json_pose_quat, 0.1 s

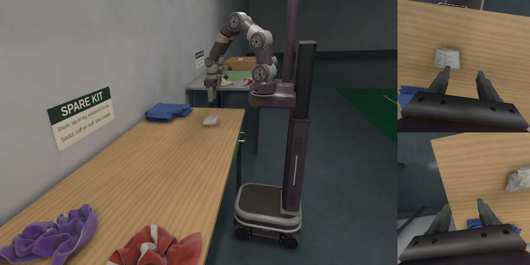R 414 -271 1004, 2 0 -100, -7 100 0, 61. L 377 67 998, 1 -1 -100, 3 100 -1, 61. Base. Camera -14 1561 1401, 29 -88 -38, -95 -29 -5
{"right": {"position": [0.414, -0.271, 1.004], "rotation": [0.008, -0.036, 0.999, -0.002], "gripper": 0.061}, "left": {"position": [0.377, 0.067, 0.998], "rotation": [0.005, 0.013, 1.000, -0.004], "gripper": 0.061}, "base": [0.000, 0.000, 0.000]}

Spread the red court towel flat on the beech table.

{"right": {"position": [0.417, -0.245, 1.014], "rotation": [0.016, -0.058, 0.998, 0.003], "gripper": 0.065}, "left": {"position": [0.385, 0.089, 1.009], "rotation": [0.016, 0.009, 1.000, -0.002], "gripper": 0.065}}
